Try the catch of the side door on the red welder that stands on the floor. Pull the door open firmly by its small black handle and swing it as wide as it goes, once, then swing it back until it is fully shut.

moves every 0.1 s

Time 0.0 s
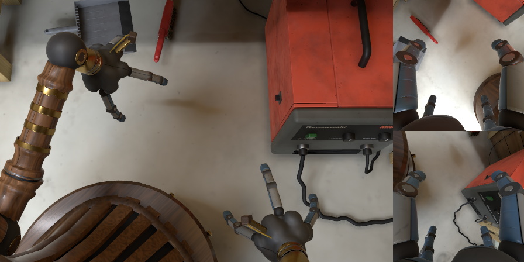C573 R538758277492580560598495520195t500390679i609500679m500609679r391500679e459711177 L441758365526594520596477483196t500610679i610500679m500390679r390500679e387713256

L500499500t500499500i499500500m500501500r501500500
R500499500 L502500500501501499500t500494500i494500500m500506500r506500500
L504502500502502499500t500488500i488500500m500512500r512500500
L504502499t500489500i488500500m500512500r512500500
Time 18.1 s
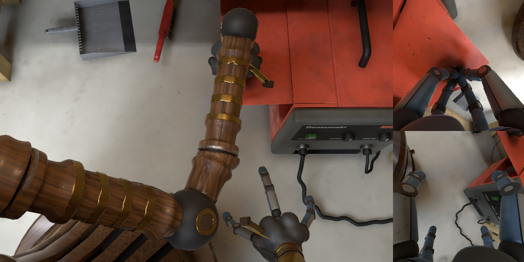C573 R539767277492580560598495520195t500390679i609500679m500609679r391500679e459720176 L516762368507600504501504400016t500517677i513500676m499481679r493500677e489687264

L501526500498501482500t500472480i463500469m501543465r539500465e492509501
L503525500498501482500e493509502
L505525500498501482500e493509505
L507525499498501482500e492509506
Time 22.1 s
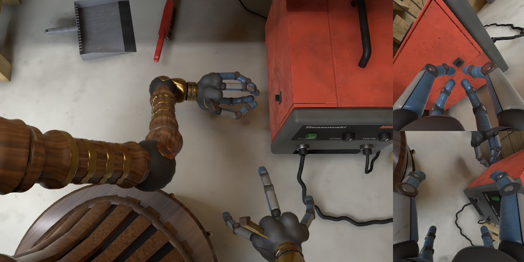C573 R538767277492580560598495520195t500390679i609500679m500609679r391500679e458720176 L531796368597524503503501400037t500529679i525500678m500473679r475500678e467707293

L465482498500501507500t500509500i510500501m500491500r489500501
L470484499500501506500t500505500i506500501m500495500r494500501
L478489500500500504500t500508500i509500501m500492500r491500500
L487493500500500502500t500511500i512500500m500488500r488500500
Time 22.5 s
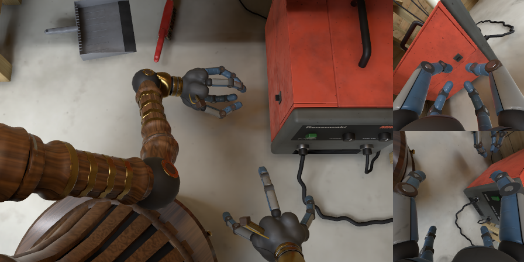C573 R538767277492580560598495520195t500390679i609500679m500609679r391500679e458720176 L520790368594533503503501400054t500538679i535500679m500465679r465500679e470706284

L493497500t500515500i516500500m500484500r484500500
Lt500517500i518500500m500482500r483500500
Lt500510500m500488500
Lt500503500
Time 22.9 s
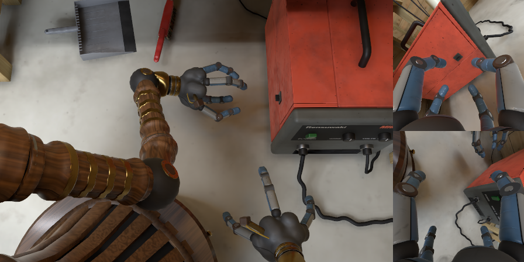C573 R538767277492580560598495520195t500390679i609500679m500609679r391500679e459720176 L519790368594533503502501400090t500556679i553500679m500446679r447500679e469706283

hold
hold
hold
hold
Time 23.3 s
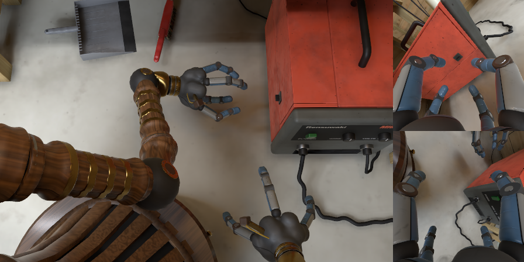C573 R538767277492580560598495520195t500390679i609500679m500609679r391500679e459720176 L519790368594533503502501400090t500555679i555500679m500445679r446500679e469706283

hold
hold
hold
hold
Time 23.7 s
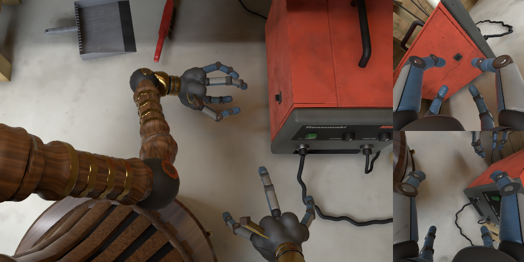C573 R538767277492580560598495520195t500390679i609500679m500609679r391500679e459720176 L519790368594533503502501400090t500555679i555500679m500445679r446500679e469706283

done
